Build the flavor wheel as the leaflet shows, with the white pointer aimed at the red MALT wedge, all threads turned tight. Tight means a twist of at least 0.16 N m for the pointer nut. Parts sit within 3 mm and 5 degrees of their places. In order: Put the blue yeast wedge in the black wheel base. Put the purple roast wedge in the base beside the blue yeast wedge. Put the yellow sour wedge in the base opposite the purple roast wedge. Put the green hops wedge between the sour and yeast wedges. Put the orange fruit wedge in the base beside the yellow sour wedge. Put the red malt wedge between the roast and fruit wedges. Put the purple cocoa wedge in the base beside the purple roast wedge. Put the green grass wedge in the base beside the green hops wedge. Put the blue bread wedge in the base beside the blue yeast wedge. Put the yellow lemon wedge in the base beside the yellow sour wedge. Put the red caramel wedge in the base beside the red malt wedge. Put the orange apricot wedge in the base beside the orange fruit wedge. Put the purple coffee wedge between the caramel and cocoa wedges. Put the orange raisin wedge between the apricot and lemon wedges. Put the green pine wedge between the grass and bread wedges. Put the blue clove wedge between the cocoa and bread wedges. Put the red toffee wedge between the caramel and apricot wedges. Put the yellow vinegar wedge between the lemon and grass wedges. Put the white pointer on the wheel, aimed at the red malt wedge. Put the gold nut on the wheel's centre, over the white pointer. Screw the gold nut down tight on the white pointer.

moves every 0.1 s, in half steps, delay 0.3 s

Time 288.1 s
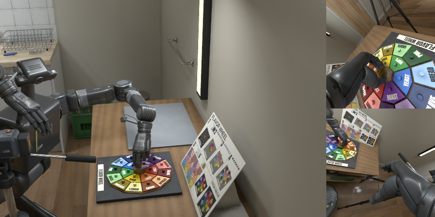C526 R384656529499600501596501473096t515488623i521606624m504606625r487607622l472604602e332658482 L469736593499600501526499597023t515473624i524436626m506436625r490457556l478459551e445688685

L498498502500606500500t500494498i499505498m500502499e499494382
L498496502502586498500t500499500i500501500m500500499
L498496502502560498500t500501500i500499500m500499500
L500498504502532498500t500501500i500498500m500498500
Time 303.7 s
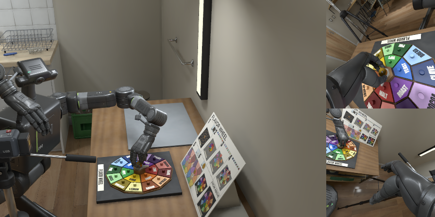C526 R384656529499600501596501473096t515488623i521606624m504606625r487607622l472604602e332658482 L469737593500600500566500575019t518471624i525435626m505438625r490457556l478458551e448691674

hold
hold
hold
hold
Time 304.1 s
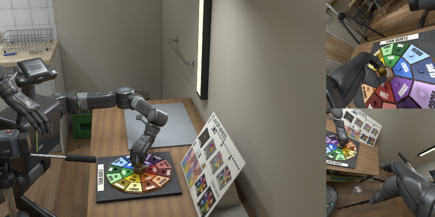C526 R384656529499600501596501473096t515488623i521606624m504606625r487607622l472604602e332658482 L469737593500600500567500574020t517472624i525435626m505439625r490457556l478458551e448692673

Lt495486496i498509497m501505498
Lt499497499i499502499m500501499
Lt500501500i500499500m500499500
L498494504t500501500i500499500m500499500
L498478504t500501500i500498500m500498500
L498460504t500502500i500498500m500498500
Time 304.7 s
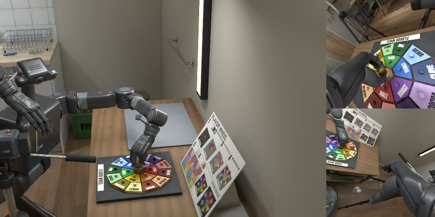C526 R384656529499600501596501473096t515488623i521606624m504606625r487607622l472604602e332658482 L469737593500600500567500575022t517473624i525435626m505438625r490457556l478458551e448692673

L498436506500498500500t499506500i500493500m500492500r500501502l500501501
L500422512500494500500t499511500i499489500m501486500r500502505l501502505e496460506
L505414532500480500500t499514500i499486500m501484500r500501504l500501503e489454534
L509414556500466500500t499509500r500503504l501501505e481456564
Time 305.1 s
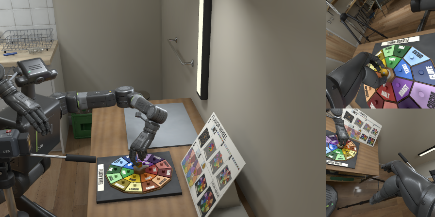C526 R384656529499600501596501473096t515488623i521606624m504606625r487607622l472604602e332658482 L469732593500600500567500574027t517475624i525432626m505435625r490457556l478458551e448690673

L512422582500450500500m501495500r500502504l500500503e472462593
L512440596500442500500
L514462604500436500500t500501500r500500502l500500502
L514484604500436500500r500500502
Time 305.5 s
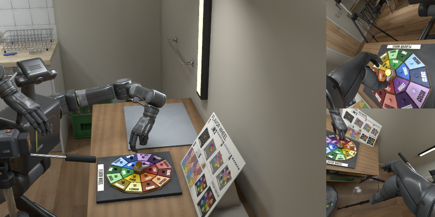C526 R384656529499600501596501473096t515488623i521606624m504606625r487607622l472604602e332658482 L471716600500600500554500584056t515488624i524417626m506418625r490460562l478460556e446682679

L514496600500438500500e444502601
L514498592500442500500r500499501l501501501e444502587
L510498570500456500500e455502563
L505498546500472500500e469498539
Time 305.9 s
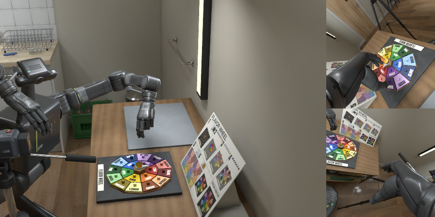C526 R384656529499600501596501473096t515488623i521606624m504606625r487607622l472604602e332658482 L474710620500600500514500599058t515490624i524417626m506417625r490461565l478460559e437679701

L500498522500486500500e484498518
L500498508
hold
hold
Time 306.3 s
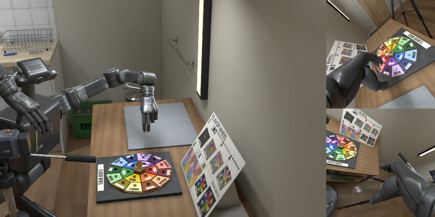C526 R384656529499600501596501473096t515488623i521606624m504606625r487607622l472604602e332658482 L476710632500600500487500599058t515490624i524417626m506417625r490460566l479461559e429679714

hold
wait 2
L498496498
hold
hold
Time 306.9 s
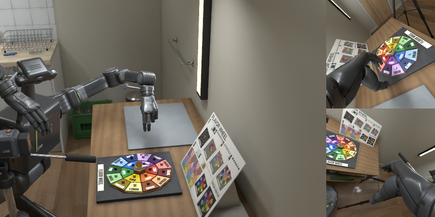C526 R384656529499600501596501473096t515488623i521606624m504606625r487607622l472604602e332658482 L476710633500600500486500599058t515490624i524417626m506417625r490460566l479461559e428679715

hold
hold
hold
hold
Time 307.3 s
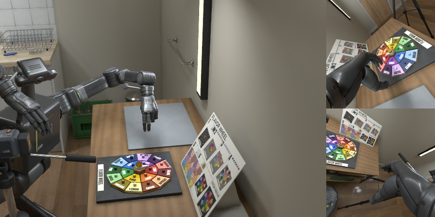C526 R384656529499600501596501473096t515488623i521606624m504606625r487607622l472604602e332658482 L476710632500600500486500599058t515490624i524417626m506417625r490460566l479461559e428679715

hold
hold
hold
hold
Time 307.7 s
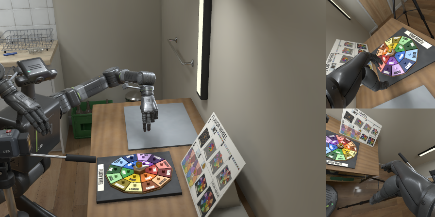C526 R384656529499600501596501473096t515488623i521606624m504606625r487607622l472604602e332658482 L476709632500600500486500599058t515490624i524417626m506417625r490460566l479461559e428679715

hold
hold
hold
hold
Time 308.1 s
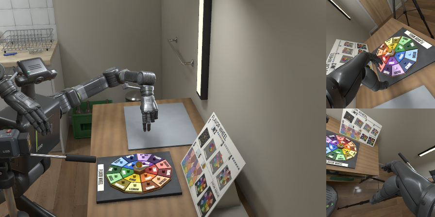C526 R384656529499600501596501473096t515488623i521606624m504606625r487607622l472604602e332658482 L476710632500600500486500599058t515490624i524417626m506417625r490460566l479461559e428679715

done
